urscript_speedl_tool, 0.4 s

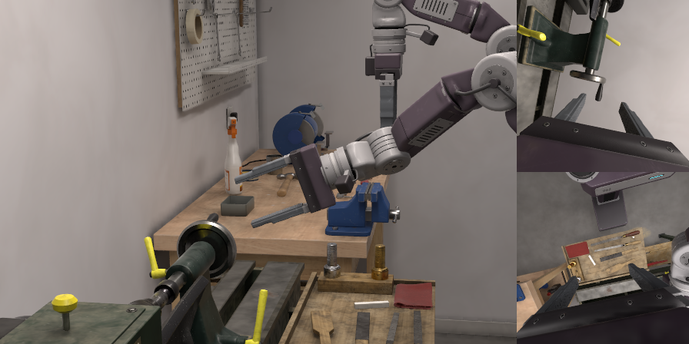R 252 235 1641, 0 100 0, -21 0 -98, 110. L -23 341 1468, -94 33 6, -33 -94 7, 73. Camera 646, 0 19 98, 100 2 0

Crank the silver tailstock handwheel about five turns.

speedl(in_tool([-0.001, 0.000, 0.001, 0.00, 0.00, 0.00]), a=5) # right
rq_move(0) # right
speedl(in_tool([0.002, 0.019, -0.096, -0.02, -0.02, 0.00]), a=5) # left
rq_move(73) # left
